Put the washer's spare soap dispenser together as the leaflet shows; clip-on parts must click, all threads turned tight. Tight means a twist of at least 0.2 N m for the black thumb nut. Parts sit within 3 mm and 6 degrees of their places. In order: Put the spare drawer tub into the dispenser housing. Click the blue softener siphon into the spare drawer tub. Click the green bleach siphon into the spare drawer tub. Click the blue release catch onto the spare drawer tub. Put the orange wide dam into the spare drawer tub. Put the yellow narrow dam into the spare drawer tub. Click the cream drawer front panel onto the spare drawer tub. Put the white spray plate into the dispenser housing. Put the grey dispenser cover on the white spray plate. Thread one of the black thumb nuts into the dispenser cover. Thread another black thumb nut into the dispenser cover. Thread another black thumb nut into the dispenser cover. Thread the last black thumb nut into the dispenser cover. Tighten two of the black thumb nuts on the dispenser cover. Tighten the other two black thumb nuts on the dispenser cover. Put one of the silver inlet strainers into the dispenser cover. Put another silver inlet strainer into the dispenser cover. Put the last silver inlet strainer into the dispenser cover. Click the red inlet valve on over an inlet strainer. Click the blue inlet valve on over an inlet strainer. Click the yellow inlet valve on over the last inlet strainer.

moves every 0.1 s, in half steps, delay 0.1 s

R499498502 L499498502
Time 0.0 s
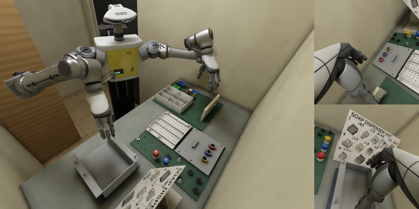C542 R457621351500600500542500409104t509490633i525612635m507613635r489613631e364599381 L575608419500600500458500591104t509510633i525388635m506387635r489387631e596608508

R499496502 L499496502
R499488502e503492500 L497488503e498494496
R497478503e503482500 L497478503e498484496
R497468503e504474498 L497468503e499472494
R497460503e504466498 L497458503e499464494
R499452502e504460498 L499452502e498458493
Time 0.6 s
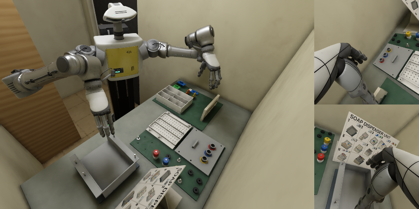C542 R457616351500600501542501409104t509490633i525612635m507613635r489613631e364593381 L575602419500600500458500591104t509510633i525388635m506387635r489387631e596602508

R499448502e504456498 L499450502e499456492
R499450502e504456498 L497452500e499456494
R499454502e501456498 L499454502e498456496
R499452502e501454498 L497450503e499454494
R499452502e501456498 L497452503e499454494
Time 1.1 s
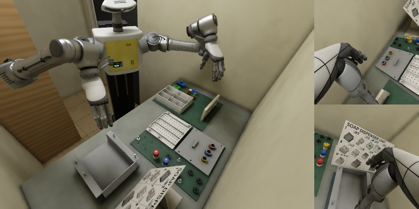C542 R457604351500600501542501409104t509490633i525612635m507613635r489613631e364580381 L575590419500600500458500591104t509510633i525388635m506387635r489387631e596589508

R497454503e501458498 L497454503e498456496
R497454503e504460498 L499454502e499456494
R497452500e501456498 L499452502e499456494
R499454502e501454498 L499452502e498456496
R499450502e504454498 L497450503e499454494
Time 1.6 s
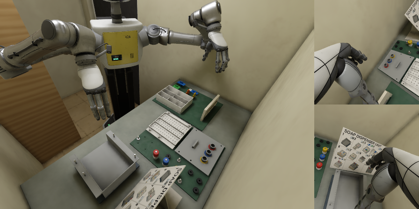C542 R457591351500600500542501409104t509490633i525612635m507613635r489613631e364568381 L575577419500600500458500591104t509510633i525388635m506387635r489387631e596577508

R497450503e504458498 L497450503e499456494
R497452503e504458498 L499452502e499456494
R499454502e501456498 L499452502e499456494
R499452502e504454498 L497452503e499456494
R499452502e501454498 L497452503e499454494
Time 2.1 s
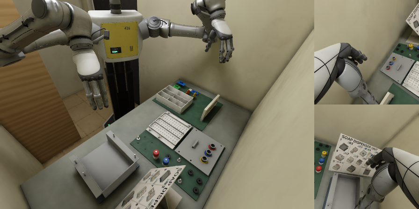C542 R457579351500600500542501409104t509490633i525612635m507613635r489613631e364555381 L575565419500600500458500591104t509510633i525388635m506387635r489387631e596565508

R497452503e504456498 L497452503e498456496
R497450503e504456498 L499450502e499454494
R497452503e504458498 L497452500e499456494
R499458502e501458498 L497458503e498458496
R499466502e501462498 L497466503e500464500
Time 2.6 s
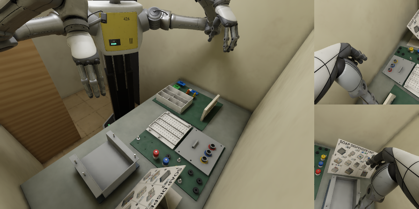C542 R457566351500600500542500409104t509490633i525612635m507613635r489613631e364543381 L575552419500600500458500591104t509510633i525388635m506387635r489387631e596552508

R499474502e501474498 L497474503e501474498
R497484503 L497484503e500486497
L499494502
hold
hold
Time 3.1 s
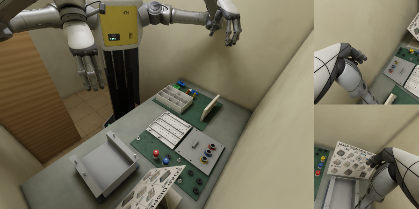C542 R457562351500600501542501409104t509490633i525612635m507613635r489613631e364539381 L575549419500600500458500591104t509510633i525388635m506387635r489387631e596548508

hold
hold
hold
R503504505503500497500
R517514511508498491500
R529526521513496485500e505524497
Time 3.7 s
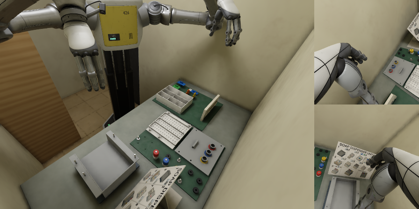C542 R459563352503600503542501409104t509490633i525612635m507613635r489613631e364541381 L575548419500600500458500591104t509510633i525388635m506387635r489387631e596548508

R542536531518496478500e504530498
R553542543524496471500e506536499
R562546553533498463500e503548500
R569544564542500455500e500558503
R574542574552504449500e502572504 Le499508492
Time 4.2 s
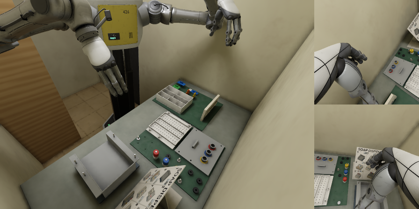C542 R476574365530591528546512412104t509490633i525612635m506613635r489613631e365551381 L575548419500600500458500591104t509510633i525388635m506387635r489387631e596548509

R578534579560508446500e502580507
R573520578571514442500e500588513
R567502573582520438500e498592519
R559486561594526435500e497600526
R547468541603530434500e497602532
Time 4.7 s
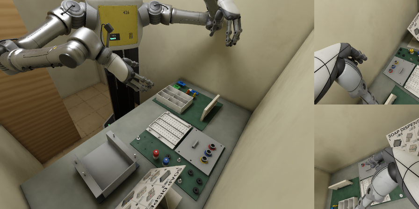C542 R497575385572531563548543424104t509490633i525612635m506613635r489613631e365572385 L575548419500600500458500591104t509510633i525388635m506387635r489387631e596549508

R533454517613536435500e500604538
R516444487624538434500e503610547
R497440459635540432500e509610552
R478450433644538432500e516610557
R457472416649536431500e523608563
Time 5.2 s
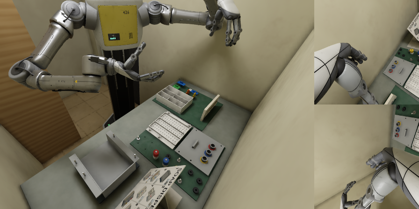C542 R500557377573433509567570477104t509490633i525612635m506613635r489613631e365597395 L575548419500600500458500591104t509510633i525388635m506387635r489387631e596549508

R444508405655534433500e530604568
R437546410657532432500e535598570
R438590424657530434500e539590573
R444626452653530439500e539582576
R453650485647528447500e539574576
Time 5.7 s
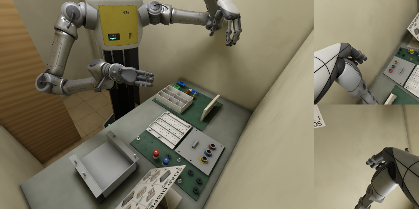C542 R483575351525472407597513522104t509490633i525612635m506613635r489613631e372620413 L575548419500600500458500591104t509510633i525388635m506387635r489387631e596548508

R462660521639528456500e536566573
R471660554631526463500e535556570
R479648579622526471500e532548568
R486630597611524477500e532538562
R488606606599520486500e528532557
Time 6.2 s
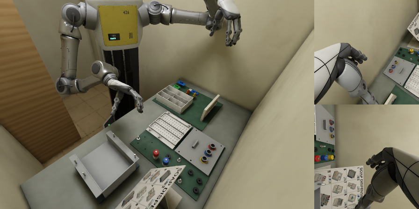C542 R476619366510571430595472486104t509490633i525612635m506613635r489613631e379634432 L575548419500600500458500591104t509510633i525388635m506387635r489387631e596548508

R488586606587518491500e526526550
R489566602575514497500e523520542
R491548590562512499500e521516535
R490532575550508499500
R490522559538506500500
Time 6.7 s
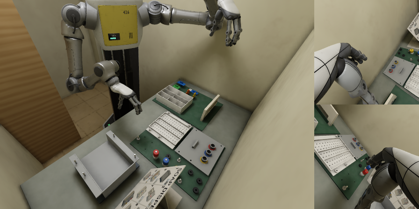C542 R474637393509598484591485461104t509490633i525612635m506613635r489613631e384640444 L575548419500600500458500591104t509510633i525388635m506387635r489387631e596549508

R493512541527504502500
R497504523514502501500
R498500509
hold
hold
hold
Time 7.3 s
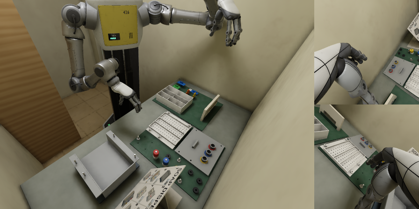C542 R473639400508600497590491457104t509490633i525612635m506613635r489613631e385641447 L575548419500600500458500591104t509510633i525388635m506387635r489387631e596549508

hold
hold
R494498501
hold
R496498502
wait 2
B500499499
B500492497
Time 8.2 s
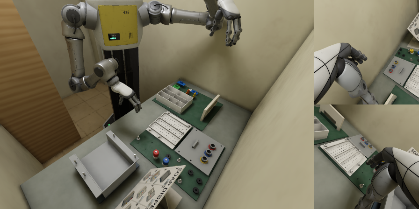C542 R473639400508600496590491457104t509490633i525612635m506613635r489613631e385641447 L575548419500600500458500591104t509510633i525388635m506387635r489387631e596549508

B501481493
B502470488
B502459483
B502450479
R494498501 B502442476
